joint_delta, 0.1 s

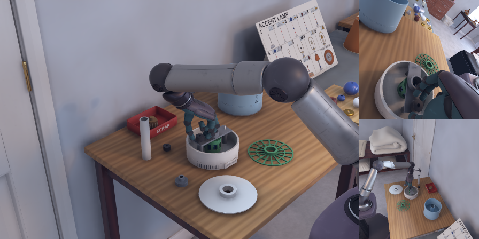R joints -38 44 -30 65 -6 97 127, 556 113 96, 1 4 -100, -43 -90 -4, 29, tips 15 25 124, 24 68 125, 6 69 125, -10 41 65, -21 39 58. Torso joints 488. Base. Camera -273 967 867, 63 -59 -52, -69 -72 -2

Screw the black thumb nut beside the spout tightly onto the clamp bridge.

R442385527679349256282499t500500500i500500500m500500499r500499501l500500501 B500500500
